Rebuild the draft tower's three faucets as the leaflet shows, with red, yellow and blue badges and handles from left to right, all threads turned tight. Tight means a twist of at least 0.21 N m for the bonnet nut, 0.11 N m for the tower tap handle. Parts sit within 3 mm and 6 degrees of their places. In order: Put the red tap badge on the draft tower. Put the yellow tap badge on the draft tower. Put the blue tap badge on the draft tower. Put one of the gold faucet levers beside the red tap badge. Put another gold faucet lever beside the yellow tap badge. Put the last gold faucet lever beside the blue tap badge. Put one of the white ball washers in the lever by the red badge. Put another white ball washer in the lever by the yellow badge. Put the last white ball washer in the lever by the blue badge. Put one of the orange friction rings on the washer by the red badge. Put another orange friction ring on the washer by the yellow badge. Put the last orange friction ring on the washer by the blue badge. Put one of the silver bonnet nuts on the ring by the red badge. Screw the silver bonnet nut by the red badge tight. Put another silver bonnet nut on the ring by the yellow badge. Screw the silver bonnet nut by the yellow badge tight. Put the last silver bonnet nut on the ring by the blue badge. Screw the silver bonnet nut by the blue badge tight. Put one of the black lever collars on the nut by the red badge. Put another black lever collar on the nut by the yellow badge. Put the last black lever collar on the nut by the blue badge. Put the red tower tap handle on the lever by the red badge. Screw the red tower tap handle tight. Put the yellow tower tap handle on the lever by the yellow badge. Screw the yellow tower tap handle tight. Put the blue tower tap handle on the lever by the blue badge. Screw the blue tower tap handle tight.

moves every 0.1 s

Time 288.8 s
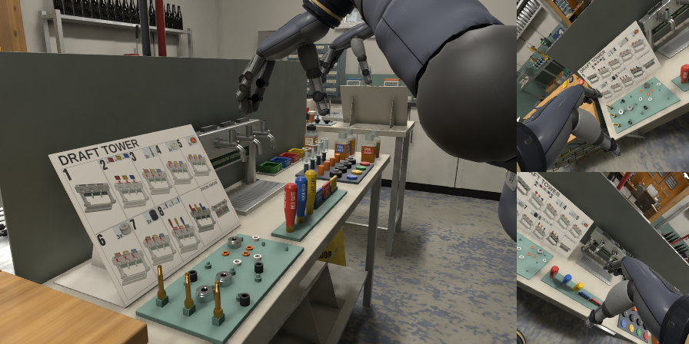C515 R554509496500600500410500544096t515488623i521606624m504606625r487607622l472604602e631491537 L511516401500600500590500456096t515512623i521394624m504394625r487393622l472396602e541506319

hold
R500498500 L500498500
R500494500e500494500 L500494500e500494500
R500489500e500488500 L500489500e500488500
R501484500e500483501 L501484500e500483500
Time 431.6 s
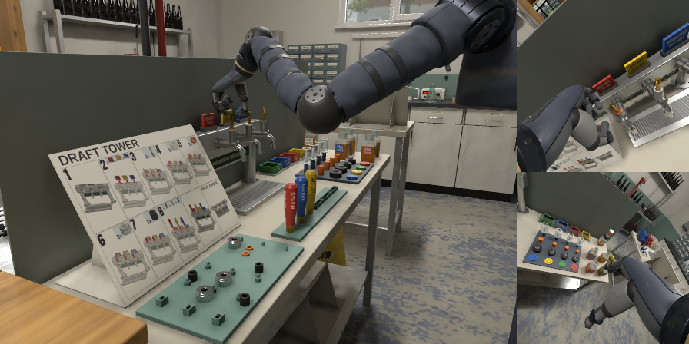C515 R659503616500600500435500576096t515488623i521606624m504606625r487607622l472604602e750479578 L482535520505600507590499457014t517474607i517432608m506456574r490460566l479461560e531522442

L507516453500497500500
L507521453500496500500
L507526454499495500500
L507528456499495500500
L507529457500495500500
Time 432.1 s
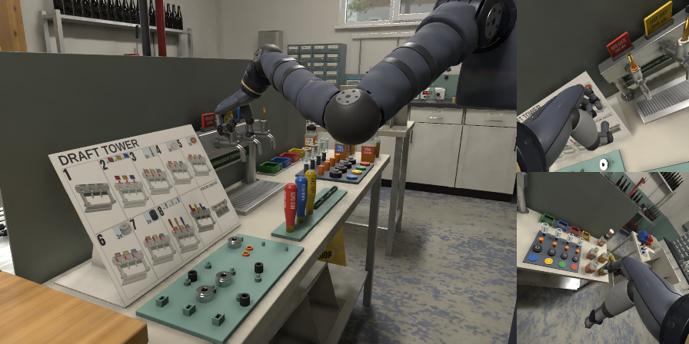C515 R659503616500600500435500576096t515488623i521606624m504606625r487607622l472604602e750479578 L486548495503600507593499464014t517474607i517432608m506456574r490460566l479461560e541522415

L506531457500495500500
L506533457499494500500
L507534458499494500500
L507534460499495500500
L506535460499495500500
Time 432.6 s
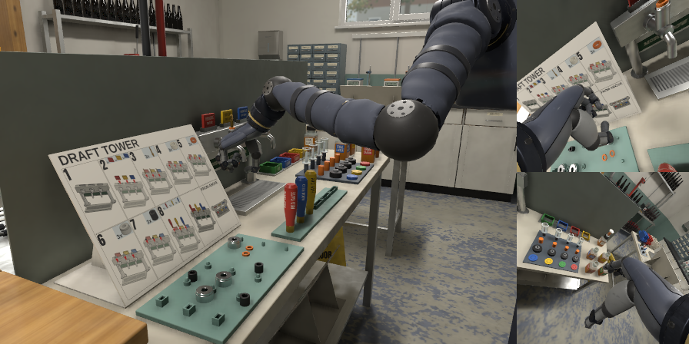C515 R659503616500600500435500576096t515488623i521606624m504606625r487607622l472604602e750479578 L489565473502600507596499474014t517474607i517432608m506456574r490460566l479461560e557525399

L506535460499495500500
L506536461499495500500
L506537462499495501500
L506538464499496501500
L505536468500496500500
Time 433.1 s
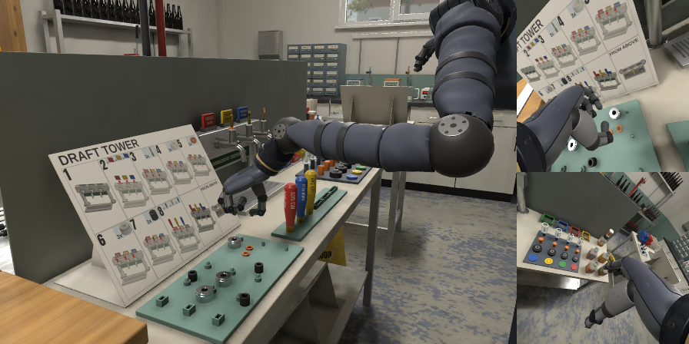C515 R659503616500600500435500576096t515488623i521606624m504606625r487607622l472604602e750479578 L492585453501600506598500482014t517474607i517432608m506456574r490460566l479461560e575530392

L504533472500497500500e517502495
L503526480
L502519489
L501510495
L500503499
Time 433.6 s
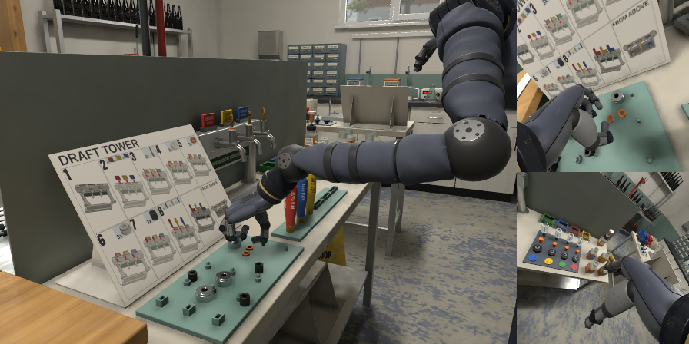C515 R659503616500600500435500576096t515488623i521606624m504606625r487607622l472604602e750479578 L493595445501600506599500484014t517474607i517432608m506456574r490460566l479461560e580531391

hold
hold
L500506501
L500512501500499500500
L500515501
L500514501
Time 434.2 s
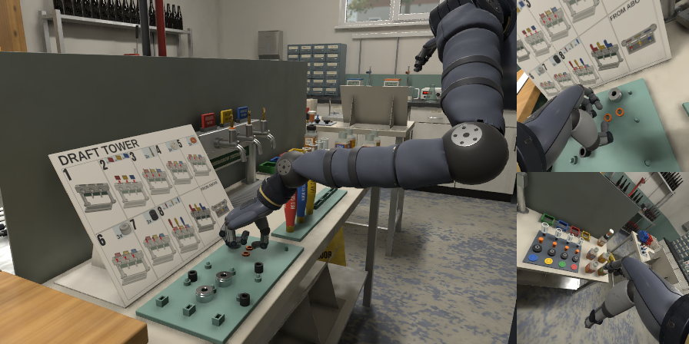C515 R659503616500600500435500576096t515488623i521606624m504606625r487607622l472604602e750479578 L493598445501600506599500485014t517474607i517432608m506456574r490460566l479461560e581533393

L500511501
L500508500
hold
hold
hold
Lt500495500i500505500
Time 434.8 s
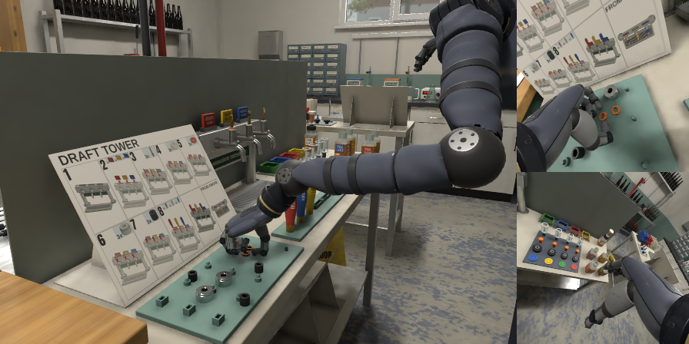C515 R659503616500600500435500576096t515488623i521606624m504606625r487607622l472604602e750479578 L493603446501600506599500485014t517474607i517432608m506456574r490460566l479461560e581535394

hold
Li501506500
Li501506500
Lt500499500i501506500
Lt500498500i500506500
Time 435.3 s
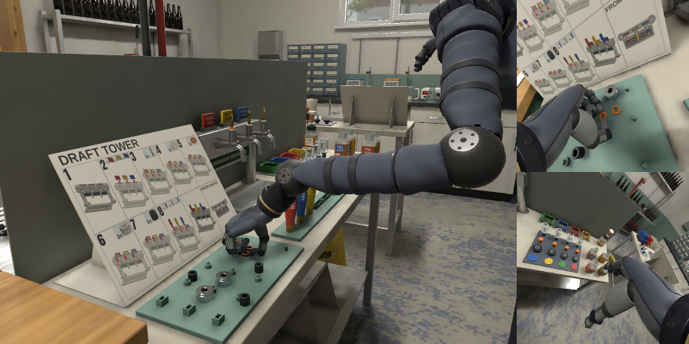C515 R659503616500600500435500576096t515488623i521606624m504606625r487607622l472604602e750479578 L493603446501600506599500485005t517469607i518440609m506457574r490460566l479461560e581535394

Lt500501499i500502499
Lt501498498i501503497m500500497r500500498l500500498
Lr500500497l501500497
Lt501495498i501504498m500500497r500500497
L500501500t500497499m500500497r500500497l501499497
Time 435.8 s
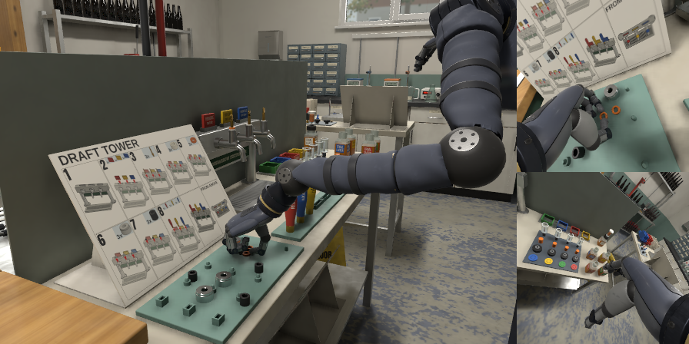C515 R659503616500600500435500576096t515488623i521606624m504606625r487607622l472604602e750479578 L493603446501600506599500485005t518468606i519441608m506456571r490460563l479461557e581535394

Lm500500497r500500497
Lm500500497r500500497l500500498
L500499500m500500497r500500497l500500498
L500495500
L499491500t500497498m500499497r500499498l500499498
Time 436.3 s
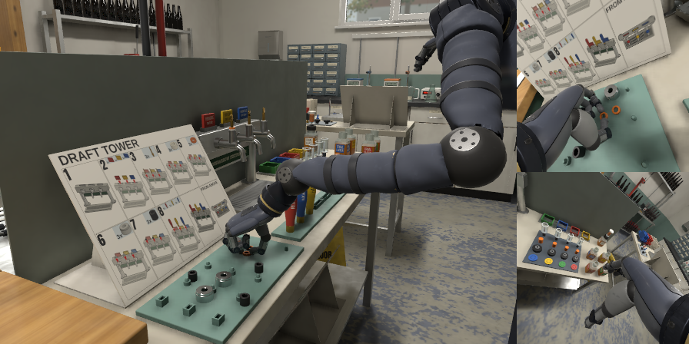C515 R659503616500600500435500576096t515488623i521606624m504606625r487607622l472604602e750479578 L493602446501600506599500485004t518468607i519441608m506456567r490460559l479460553e581534394

L500489501
L500486502
L500481505r499498499
L500474512500501500500
L500466520500502500500
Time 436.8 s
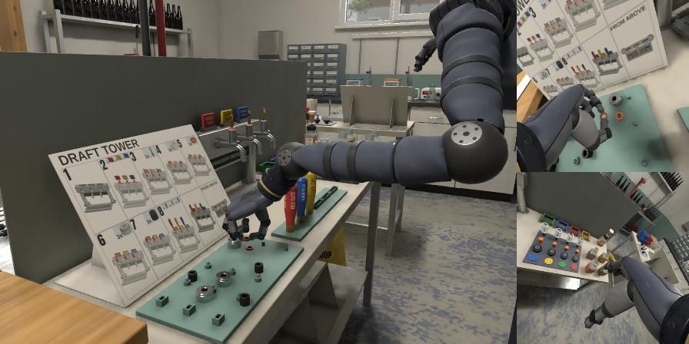C515 R659503616500600500435500576096t515488623i521606624m504606625r487607622l472604602e750479578 L493594447501600506599500485005t518468607i519441608m506455564r490458557l478459552e580532392

L499461528500503500500
L499460534500503500500e476492504
L500462537500503500500e472493508
L500462539500504500500
L500463540500504499500
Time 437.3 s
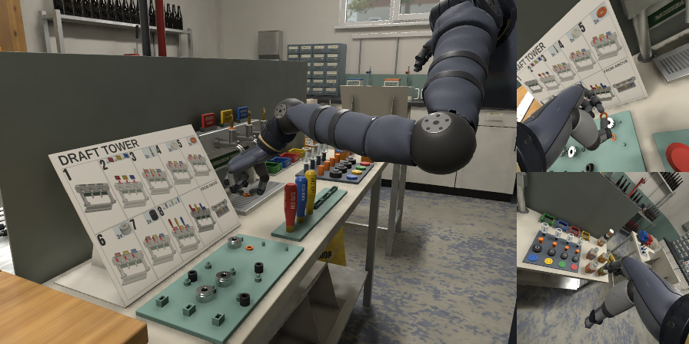C515 R659503616500600500435500576096t515488623i521606624m504606625r487607622l472604602e750479578 L493572466501600506598501479005t518468607i519441608m506455564r490457557l478459552e568529395

L499465540500504499500
L499466541500504500500
L500467542500505500500
L500468543500505500500
L499469544500505500500
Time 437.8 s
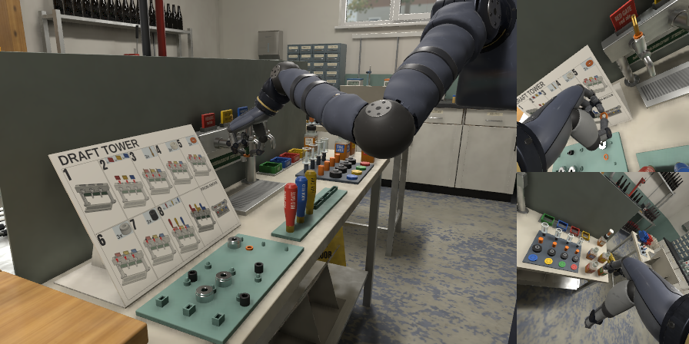C515 R659503616500600500435500576096t515488623i521606624m504606625r487607622l472604602e750479578 L493554488501600505596500471005t518468607i519441608m506455564r490457557l478459552e549526407

L499469545501504500500
L500471545501504500500
L500472546501505500500
L500473547500505500500
L500475549500504500500
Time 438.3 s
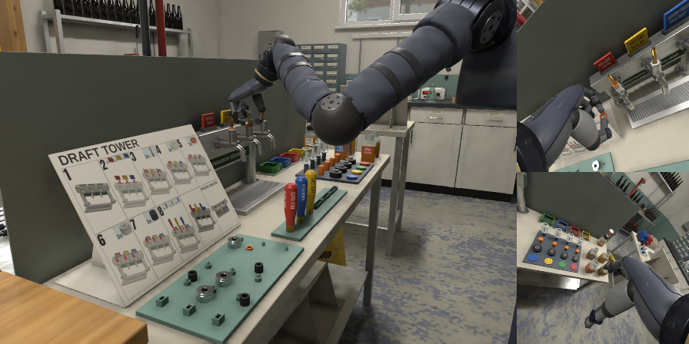C515 R659503616500600500435500576096t515488623i521606624m504606625r487607622l472604602e750479578 L493540510502600505593500464005t518468607i519441608m506455564r490457557l478459552e536525430

L500478550501504500500
L500481551501504500500
L499485551501503500500
L500491550500503500500
L500498546
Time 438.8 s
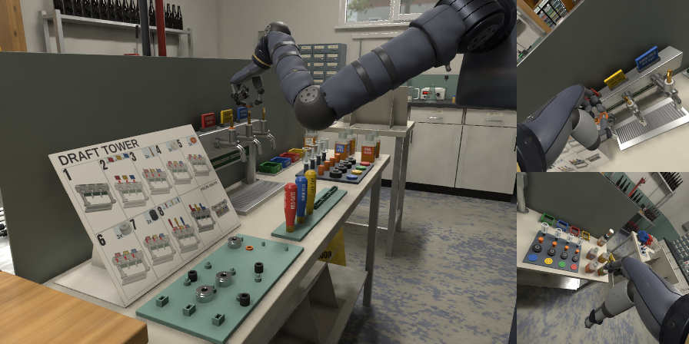C515 R659503616500600500435500576096t515488623i521606624m504606625r487607622l472604602e750479578 L493530537503600505591499458005t518468607i519441608m506455564r490457557l478459552e531522459

L500504538501501501500
L500507526501501501500
L500506514
L500503505
hold
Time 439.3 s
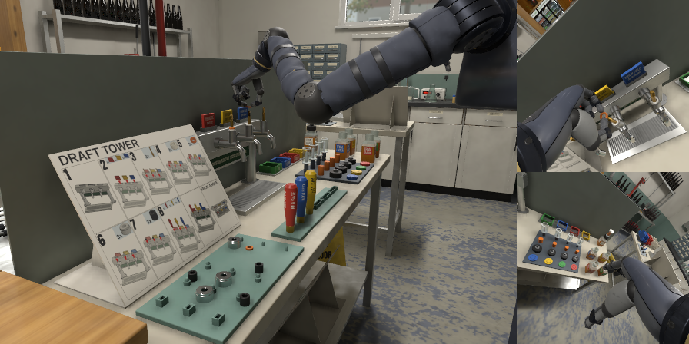C515 R659503616500600500435500576096t515488623i521606624m504606625r487607622l472604602e750479578 L493532552502600505590500456005t518468607i519441608m506455564r490457557l478459552e533521469

hold
hold
L500503499502500498500
L499507499503500496500
L499508499502500496500
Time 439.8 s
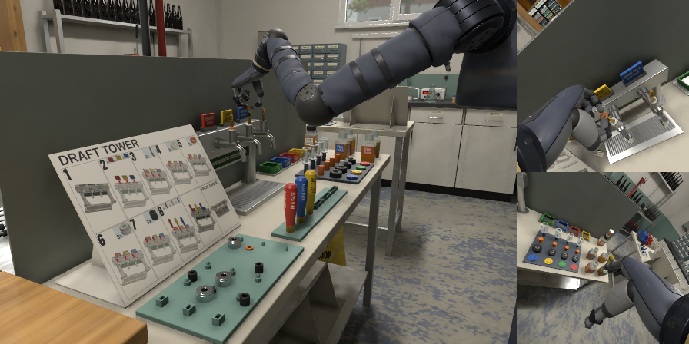C515 R659503616500600500435500576096t515488623i521606624m504606625r487607622l472604602e750479578 L493533552504600507590499456005t518468607i519441608m506455564r490457557l478459552e533522468

L500507499
L501507500
L500508500
L500512500
L500515500
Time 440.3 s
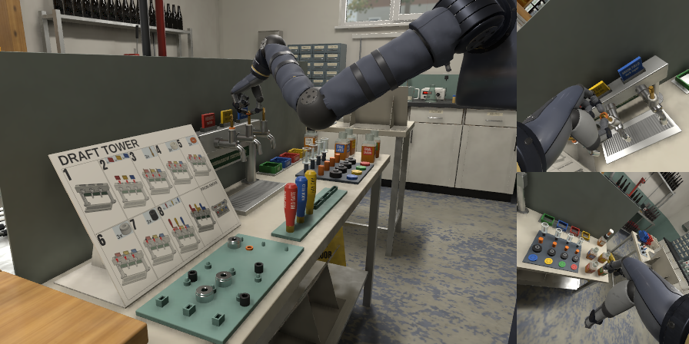C515 R659503616500600500435500576096t515488623i521606624m504606625r487607622l472604602e750479578 L493538552507599508590497456005t518468607i519441608m506455564r490457557l478459552e534524467

L500516500
L500514499
L500510500
L500507500t499498498i500504498
Lt500499499i500502499
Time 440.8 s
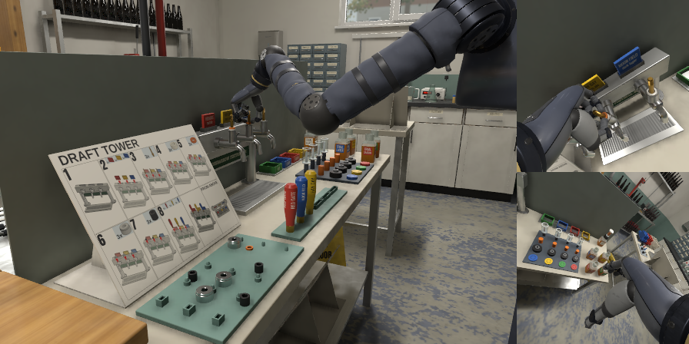C515 R659503616500600500435500576096t515488623i521606624m504606625r487607622l472604602e750479578 L493545552507599508590497456005t518468607i519441608m506455564r490457557l478459552e536527466

Lt500501500i500499500
Lt500503501i500498500
Lt500504501i500496500
Lt500505500i500493500m500500501r500500501l500500501
Li499494499m500501505r500500503l500501504
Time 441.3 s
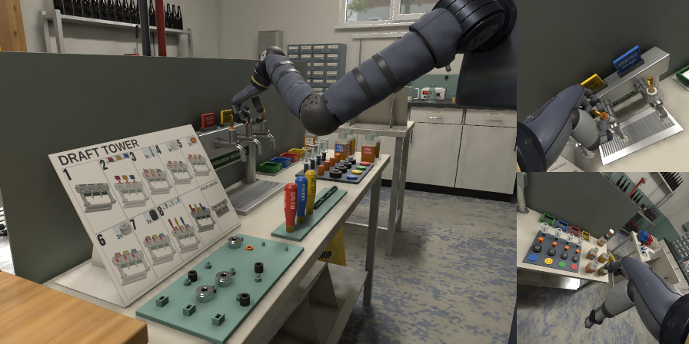C515 R659503616500600500435500576096t515488623i521606624m504606625r487607622l472604602e750479578 L493545552507599508590497456011t518472607i518436608m506455565r490457557l478459552e536527466

Lm500501507r500502506
Lm500500506l500500503
Lm500500504r500500502l500500502
Lm500500503r500500502
Lr500501503l501500502
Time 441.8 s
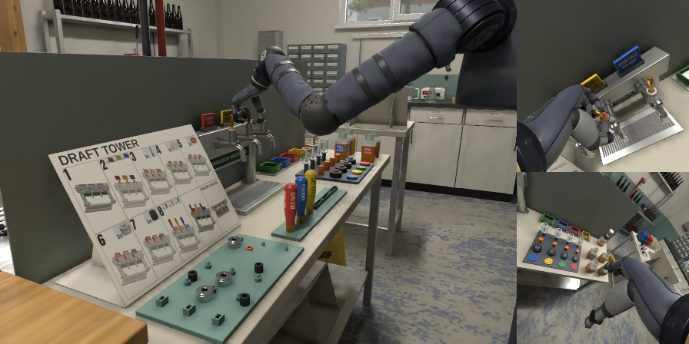C515 R659503616500600500435500576096t515488623i521606624m504606625r487607622l472604602e750479578 L493545552507599508590497456015t518474607i517432607m506456573r490459563l478460557e536527466

hold
L500499500
L500492500l500501501
L500485500
L500480499
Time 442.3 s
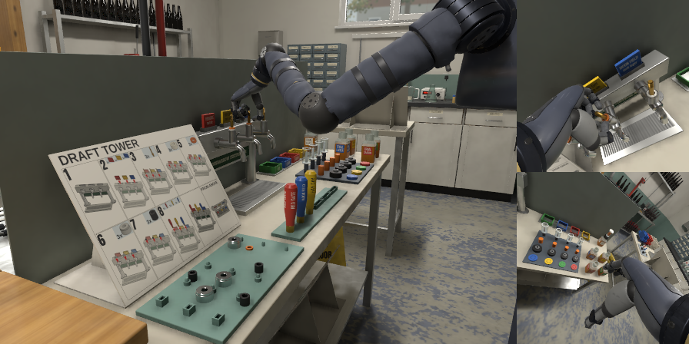C515 R659503616500600500435500576096t515488623i521606624m504606625r487607622l472604602e750479578 L493542552507599508590497456015t518474607i517432607m506456574r490460566l478461559e535526467

L500478499
L500475498500498500500l501500500
L500474494500495500500
L501478482500486500500
L501485470499476500500
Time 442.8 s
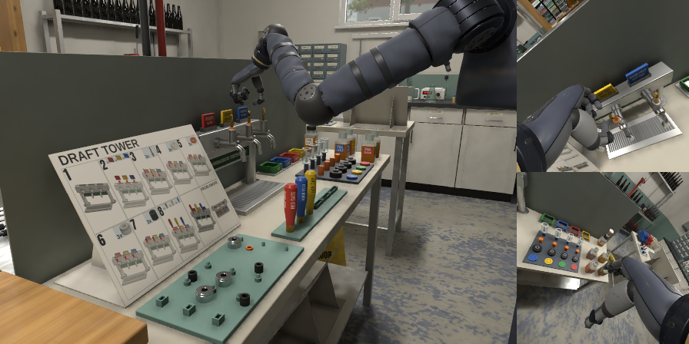C515 R659503616500600500435500576096t515488623i521606624m504606625r487607622l472604602e750479578 L493530549506599509594498465015t518474607i517432607m506456574r490460566l479461559e533522468

L501495466498470500500e499501492
L501502468498469500500
L501507473498473500500
L501508480499477500500e497497493
L501507484499479500500e481472480
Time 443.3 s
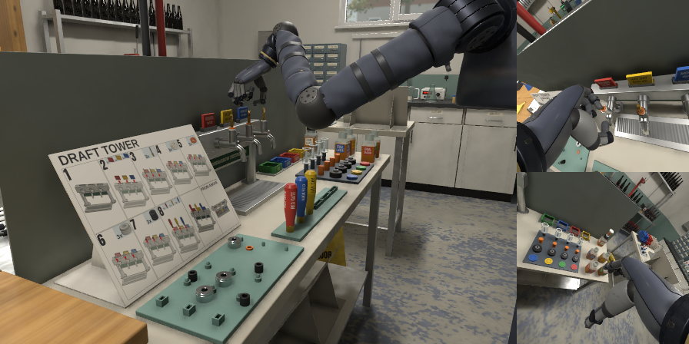C515 R659503616500600500435500576096t515488623i521606624m504606625r487607622l472604602e750479578 L494530533501600509599497514015t518474607i517432607m506456574r490460566l479461559e532523465

L501507482499477500500e470449472
L500509477499475500500e472442475
L500512474499472499500e480446483
L501513474499470499500e487453490
L501514473498469499500e492462495
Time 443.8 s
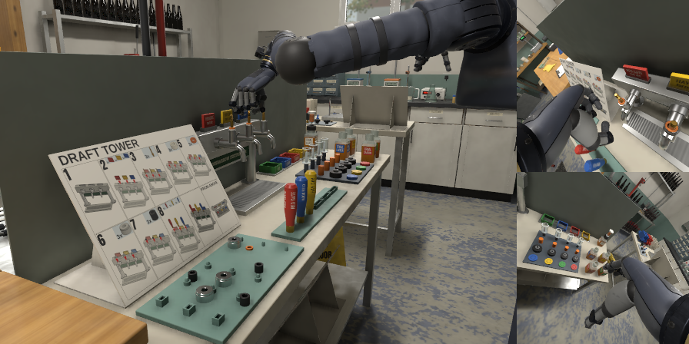C515 R659503616500600500435500576096t515488623i521606624m504606625r487607622l472604602e750479578 L494535522497600507581499558015t518474607i517432607m506456574r490460566l479461559e521496454

L500515471498469499500e495471495
L500518467499471500500e497479491
L501522463499474500500e498486487
L501526459499481499500e500496478
L501529456500490499500
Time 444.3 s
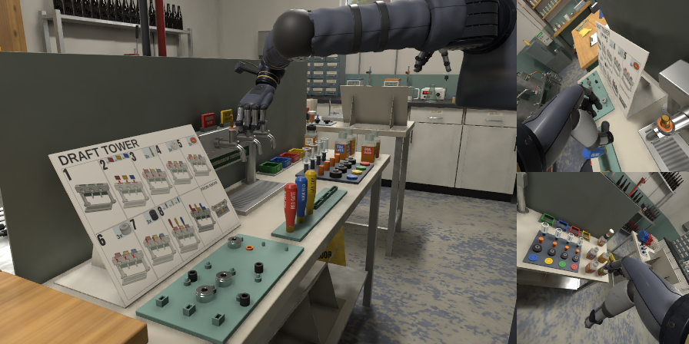C515 R659503616500600500435500576096t515488623i521606624m504606625r487607622l472604602e750479578 L494546503495600502544500590015t518474607i517432607m506456574r490460566l479461559e519487447

L501531455
L501532455
L502533456500500500500
L502534457
L501535458
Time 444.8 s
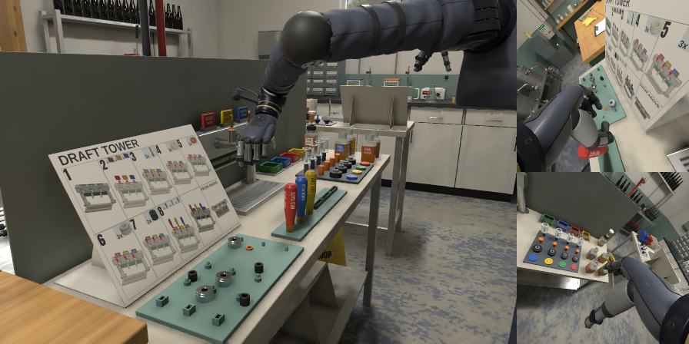C515 R659503616500600500435500576096t515488623i521606624m504606625r487607622l472604602e750479578 L495562482495600503542500591015t518474607i517432607m506456574r490460566l479461559e523490428

L501535459
L501537460
L501538461
L501538465
L501537470
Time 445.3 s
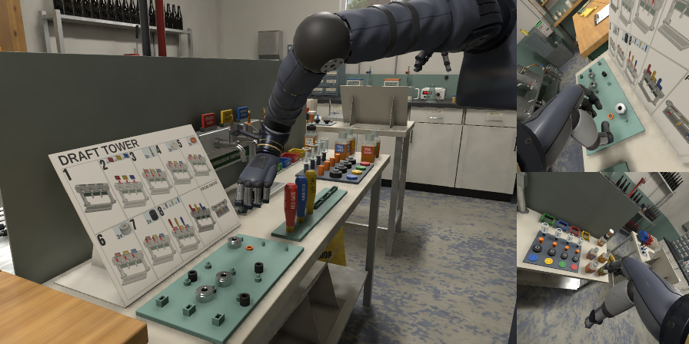C515 R659503616500600500435500576096t515488623i521606624m504606625r487607622l472604602e750479578 L495584459495600503542500591015t518474607i517432607m506456574r490460566l479461559e527492417

L501532478
L500524487
L500515495
L500506499
hold
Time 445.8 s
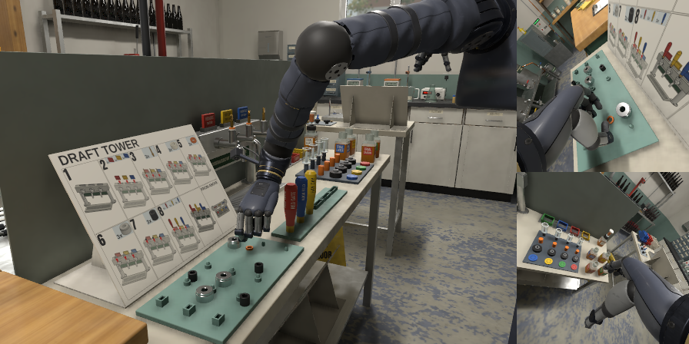C515 R659503616500600500435500576096t515488623i521606624m504606625r487607622l472604602e750479578 L496595452495600503542500591015t518474607i517432607m506456574r490460566l479461559e528495417

hold
hold
Le502503498
Le505508494
Le506510493
Le506511494
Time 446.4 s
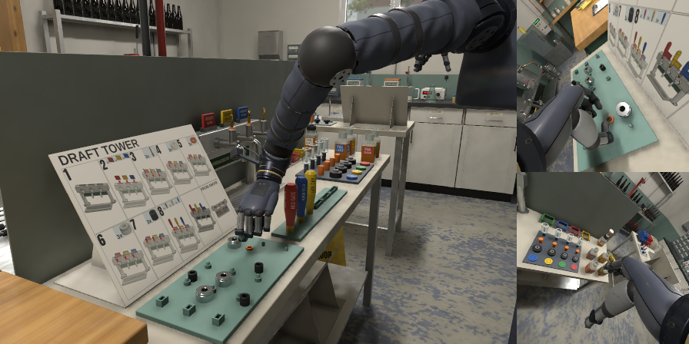C515 R659503616500600500435500576096t515488623i521606624m504606625r487607622l472604602e750479578 L496595453495600503542500591015t518474607i517432607m506456574r490460566l479461559e529498416

Le507511493
Le508513493
Le508513493
Le508513494
Le509514494
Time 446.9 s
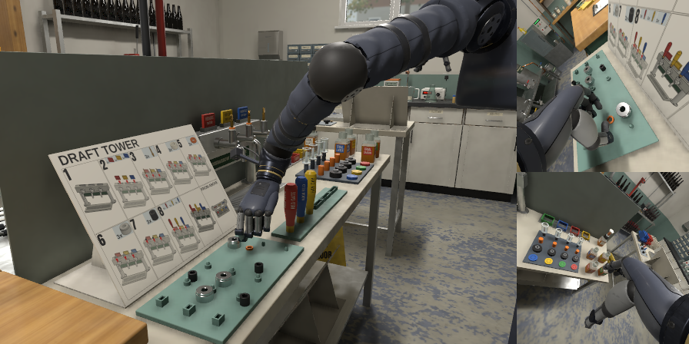C515 R659503616500600500435500576096t515488623i521606624m504606625r487607622l472604602e750479578 L496595452495600503542500591015t518474607i517432607m506456574r490460566l479461559e533504412

Le510516494
Le511517494
Le512518495
Le514520495
Le516523496
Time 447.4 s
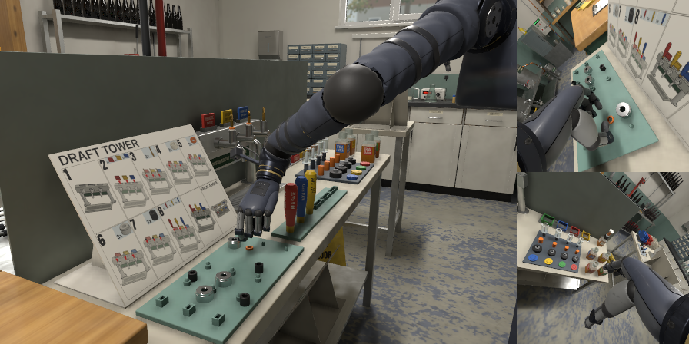C515 R659503616500600500435500576096t515488623i521606624m504606625r487607622l472604602e750479578 L496595452495600503542500591015t518474607i517432607m506456574r490460566l479461559e540513409

Le518525497
Le520527499
Le522529501
Le523530504
Le524530507
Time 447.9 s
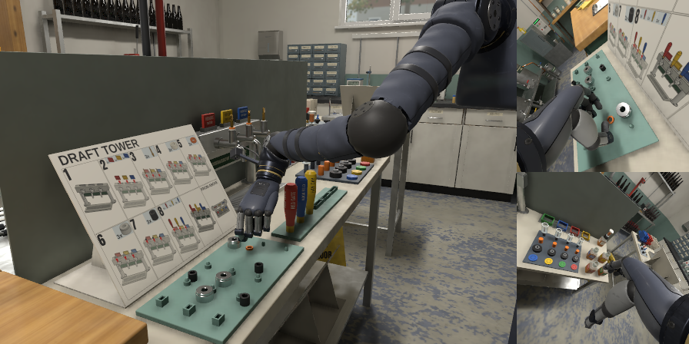C515 R659503616500600500435500576096t515488623i521606624m504606625r487607622l472604602e750479578 L496595452495600503542499591015t518474607i517432607m506456574r490460566l479461559e550528408

Le525530510
Le525530513
Le526529516
Le526528519
Le525526522
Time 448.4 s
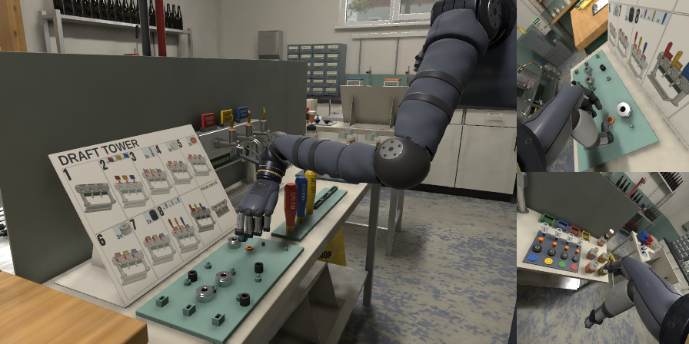C515 R659503616500600500435500576096t515488623i521606624m504606625r487607622l472604602e750479578 L496595452495600503542499591015t518474607i517432607m506456574r490460566l479461559e564543415

Le524525525
Le518518520
hold
hold
hold
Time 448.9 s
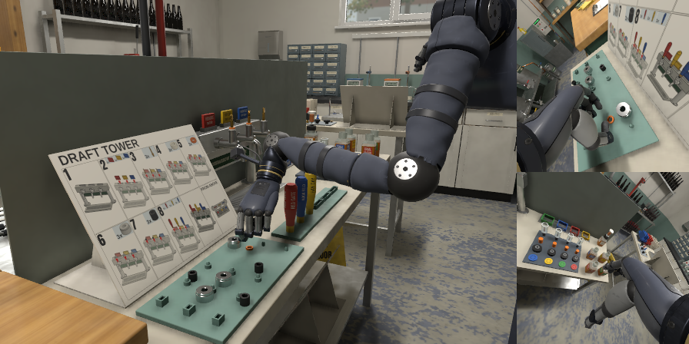C515 R659503616500600500435500576096t515488623i521606624m504606625r487607622l472604602e750479578 L496595452495600503542500591015t518474607i517432607m506456574r490460566l479461559e571551423

L500506500
L500512501
L500515501
L500515501
L500512500
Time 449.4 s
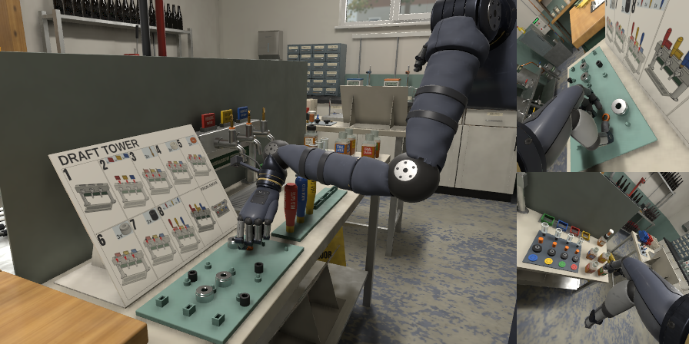C515 R659503616500600500435500576096t515488623i521606624m504606625r487607622l472604602e750479578 L496601453495600503542500591015t518474607i517432607m506456574r490460566l479461559e572551424

L500508500
hold
hold
Lt500496499i501504500
Lt500495499
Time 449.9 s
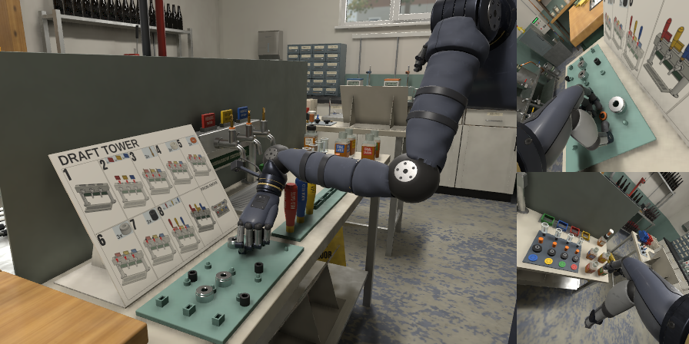C515 R659503616500600500435500576096t515488623i521606624m504606625r487607622l472604602e750479578 L496603453495600503542500591013t518473607i517433607m506456574r490460566l479461559e573552425

Li500505500
Lt500498500i500505500
Li500505500
Lt500498500i501505500
Lt500497500i501505500
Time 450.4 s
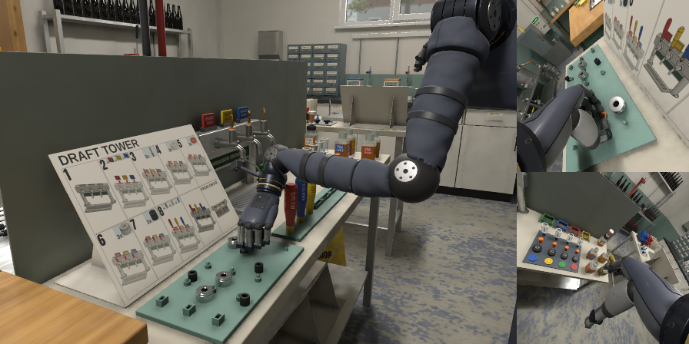C515 R659503616500600500435500576096t515488623i521606624m504606625r487607622l472604602e750479578 L496603453495600503542500591005t518469606i518440608m506456574r490460566l479461559e573552425

Lt500500499i500501499
Lt500498498i500503497m500500497r500500497l500500498
hold
Lt500496499i500504499m500500497r500500497l501500497
Li501504499m500500497r500500497
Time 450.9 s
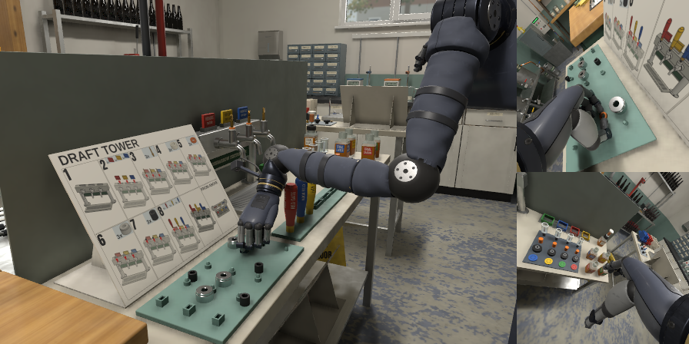C515 R659503616500600500435500576096t515488623i521606624m504606625r487607622l472604602e750479578 L496603453495600503542500591005t518468606i518440608m506456571r490460563l479461557e573552425

Li501505498m500500497l501499498
Lm500500497r500500497l500500498
hold
Lm500500497r500499498l500499498
L500497499
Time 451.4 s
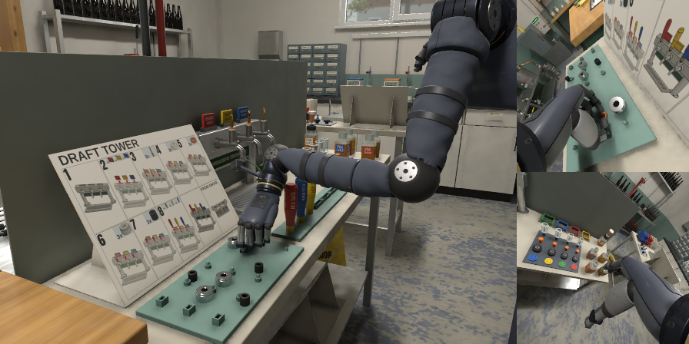C515 R659503616500600500435500576096t515488623i521606624m504606625r487607622l472604602e750479578 L496603453495600503542500591004t518468606i518440608m506456566r490460559l478460553e573552425

L500493499
L500490500m500499499r500499499l500499499
L500488502
L500482505
L500476510r500499499
